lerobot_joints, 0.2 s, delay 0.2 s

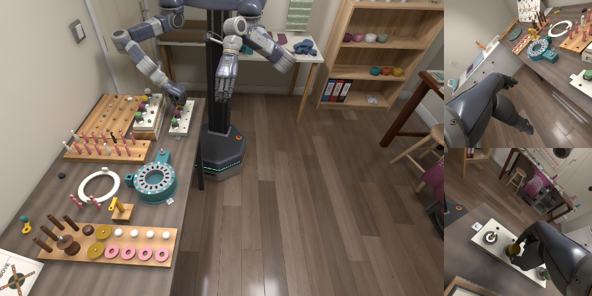R joints 32 80 -90 79 113 -70 -65, 467 -44 919, 0 0 -100, -27 96 0, 12, tips 15 27 124, 15 66 125, 6 43 74, -10 40 66, -21 39 59. L joints 41 82 -56 94 56 -97 38, 559 205 1097, 0 0 -100, -100 0 0, 96, tips 15 12 123, 21 -106 124, 4 -106 125, -13 -107 122, -28 -104 102. Torso joints 566. Base. Camera 1361 421 1629, -67 -18 -72, -27 96 1
{"right_j1.pos": 32.1, "right_j2.pos": 79.7, "right_j3.pos": -89.7, "right_j4.pos": 79.4, "right_j5.pos": 112.7, "right_j6.pos": -70.0, "right_j7.pos": -65.0, "right_grip.pos": 13, "right_thumb_x.pos": 15.2, "right_thumb_y.pos": 27.2, "right_thumb_z.pos": 124.2, "right_index_x.pos": 15.2, "right_index_y.pos": 65.8, "right_index_z.pos": 125.4, "right_middle_x.pos": 6.3, "right_middle_y.pos": 43.3, "right_middle_z.pos": 73.6, "right_ring_x.pos": -9.9, "right_ring_y.pos": 40.1, "right_ring_z.pos": 65.6, "right_little_x.pos": -21.4, "right_little_y.pos": 39.2, "right_little_z.pos": 59.4, "left_j1.pos": 40.7, "left_j2.pos": 82.0, "left_j3.pos": -55.7, "left_j4.pos": 93.6, "left_j5.pos": 55.9, "left_j6.pos": -96.9, "left_j7.pos": 38.2, "left_grip.pos": 100, "left_thumb_x.pos": 15.1, "left_thumb_y.pos": 12.0, "left_thumb_z.pos": 123.1, "left_index_x.pos": 21.1, "left_index_y.pos": -105.7, "left_index_z.pos": 124.2, "left_middle_x.pos": 4.0, "left_middle_y.pos": -106.2, "left_middle_z.pos": 125.3, "left_ring_x.pos": -12.5, "left_ring_y.pos": -106.9, "left_ring_z.pos": 121.5, "left_little_x.pos": -28.1, "left_little_y.pos": -104.4, "left_little_z.pos": 102.2, "t1.pos": 566.2, "forward.pos": 0.0, "left.pos": 0.0, "turn_left.pos": 0.0}

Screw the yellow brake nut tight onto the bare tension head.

{"right_j1.pos": 34.6, "right_j2.pos": 79.5, "right_j3.pos": -90.3, "right_j4.pos": 82.7, "right_j5.pos": 110.7, "right_j6.pos": -66.2, "right_j7.pos": -58.3, "right_grip.pos": 0, "right_thumb_x.pos": 16.1, "right_thumb_y.pos": 43.0, "right_thumb_z.pos": 120.2, "right_index_x.pos": 17.4, "right_index_y.pos": 51.5, "right_index_z.pos": 121.3, "right_middle_x.pos": 6.4, "right_middle_y.pos": 43.3, "right_middle_z.pos": 68.3, "right_ring_x.pos": -9.8, "right_ring_y.pos": 40.0, "right_ring_z.pos": 60.3, "right_little_x.pos": -20.0, "right_little_y.pos": 39.2, "right_little_z.pos": 55.1, "left_j1.pos": 40.7, "left_j2.pos": 82.1, "left_j3.pos": -55.7, "left_j4.pos": 93.6, "left_j5.pos": 55.9, "left_j6.pos": -97.0, "left_j7.pos": 38.3, "left_grip.pos": 100, "left_thumb_x.pos": 15.1, "left_thumb_y.pos": 12.0, "left_thumb_z.pos": 123.1, "left_index_x.pos": 21.1, "left_index_y.pos": -105.7, "left_index_z.pos": 124.2, "left_middle_x.pos": 4.0, "left_middle_y.pos": -106.2, "left_middle_z.pos": 125.3, "left_ring_x.pos": -12.5, "left_ring_y.pos": -106.9, "left_ring_z.pos": 121.5, "left_little_x.pos": -28.1, "left_little_y.pos": -104.4, "left_little_z.pos": 102.2, "t1.pos": 566.2, "forward.pos": 0.0, "left.pos": 0.0, "turn_left.pos": 0.0}
